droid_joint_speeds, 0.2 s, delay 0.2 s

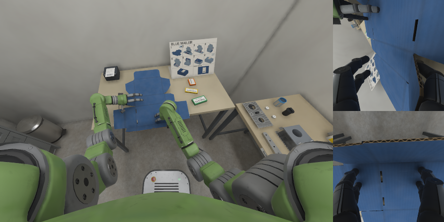R joints -28 0 23 82 27 -105 -38, 519 6 814, 33 6 -94, -15 99 1, 126, tips 18 -74 146, 18 74 146, -18 75 146, -18 -75 146. L joints 25 18 27 41 97 -107 -87, 626 208 890, 39 -80 -46, 25 57 -78, 88, tips 18 52 146, 18 -51 147, -18 -51 147, -18 53 147. Torso joints 728. Base. Head 0 57. Camera 98 1 1561, 54 0 -84, 0 -100 0

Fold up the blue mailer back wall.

[0.07, 0.25, 0.05, -0.34, 0.34, -0.42, 0.16, 0.02, 0.000, 0.000, 0.000, 0.000, 0.000, 0.000, 0.000, -0.005, 0.001, 0.000, 0.005, 0.005, -0.01, -0.27, 0.02, 0.38, -0.16, 0.08, -0.69, 0.33, 0.000, -0.007, 0.003, 0.000, 0.000, 0.000, 0.000, 0.000, 0.000, 0.000, 0.000, 0.000, 0.000, 0.000, 0.000, 0.00, 0.00, 0.00]
